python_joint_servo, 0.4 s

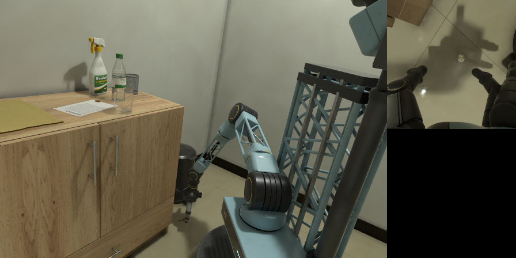R joints 96 71 24 100 -62 22 72, 225 -603 90, 6 1 -100, -16 -99 -2, 107, tips 0 -70 176, 30 124 157, 0 60 178, -30 125 157. Torso joints 11. Camera 470 762 1150, -15 -93 -34, -99 11 12
arm.servo_j([1.672, 1.241, 0.426, 1.743, -1.082, 0.389, 1.257])
arm.gripper.move(0.107)
arm.move_thumb(0.000, -0.070, 0.176)
arm.move_index(0.030, 0.124, 0.157)
arm.move_middle(0.000, 0.060, 0.178)
arm.move_ring(-0.030, 0.125, 0.157)
torso.move(0.011)

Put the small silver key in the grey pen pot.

arm.servo_j([1.676, 1.274, 0.452, 1.711, -1.169, 0.437, 1.066])
arm.gripper.move(0.076)
arm.move_thumb(0.000, -0.056, 0.176)
arm.move_index(0.030, 0.124, 0.158)
arm.move_middle(0.000, 0.042, 0.170)
arm.move_ring(-0.030, 0.125, 0.156)
